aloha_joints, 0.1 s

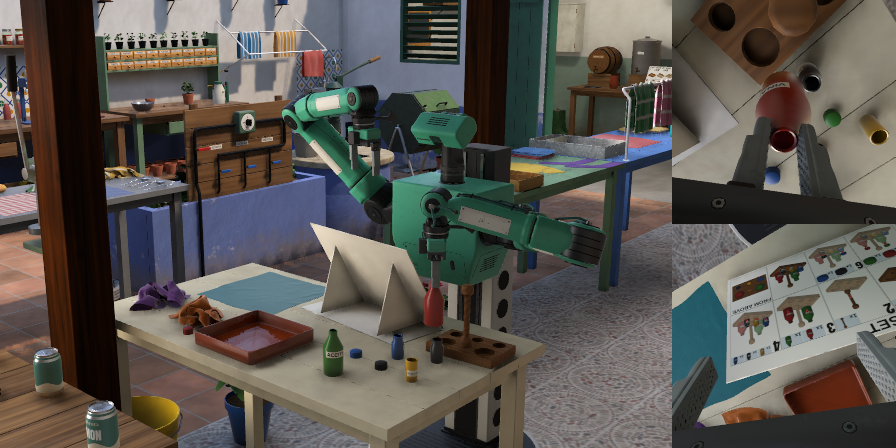R joints 154 39 -98 114 -29 100 -86, 304 -134 441, -4 0 -100, 30 96 -1, 110. L joints 103 56 -81 122 106 -102 17, 457 243 208, 0 0 -100, 78 62 0, 21. Torso joints 521. Base. Camera 2202 1525 887, -71 -66 -24, -68 73 -1
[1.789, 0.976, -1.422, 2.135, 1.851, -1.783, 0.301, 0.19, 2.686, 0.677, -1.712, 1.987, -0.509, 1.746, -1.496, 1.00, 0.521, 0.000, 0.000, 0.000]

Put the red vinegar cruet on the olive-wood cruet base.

[1.787, 1.029, -1.407, 2.254, 1.881, -1.770, 0.412, 0.00, 2.686, 0.677, -1.712, 1.986, -0.510, 1.746, -1.497, 1.00, 0.521, 0.000, 0.000, 0.000]
